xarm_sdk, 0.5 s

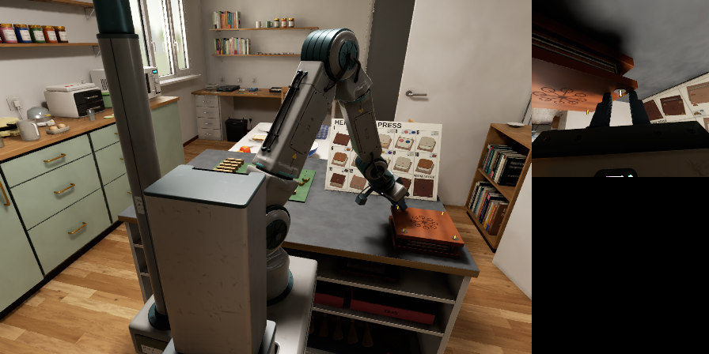R 469 -356 76, 43 -51 -75, 77 64 0, 26. Base. Camera -454 -163 560, 88 24 -42, 26 -96 -1
arm.set_servo_cartesian([468.8, -356.1, 76.0, 179.9, 41.8, 129.9])
arm.set_gripper_position(198)
base.move(0.0, 0.0, 0.0)

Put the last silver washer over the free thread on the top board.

arm.set_servo_cartesian([488.9, -312.8, 101.9, 189.1, 37.2, 145.0])
arm.set_gripper_position(221)
